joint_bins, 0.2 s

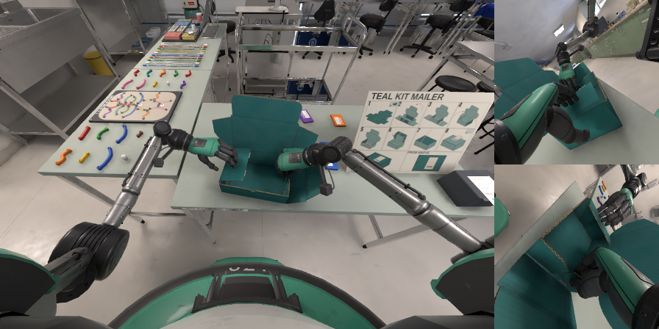R joints 22 47 -37 111 59 -58 -50, 442 -145 832, 30 -12 -95, 16 98 -7, 0, tips 16 39 123, 20 52 125, 4 49 124, -12 48 121, -27 49 109. L joints 26 19 -15 79 90 -92 -84, 444 80 865, -8 -49 -87, 14 86 -50, 64, tips 15 -7 124, 21 -87 125, 4 -85 125, -13 -88 121, -28 -89 109. Torso joints 298. Base. Head 0 50. Camera 106 0 1344, 59 0 -81, 0 -100 0

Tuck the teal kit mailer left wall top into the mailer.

128 128 128 128 128 128 128 0 128 128 128 128 128 128 128 128 128 128 128 128 128 128 128 128 128 128 128 128 128 128 172 128 128 128 128 128 128 129 127 128 128 128 128 128 128 128 128 128 128 128 128 128
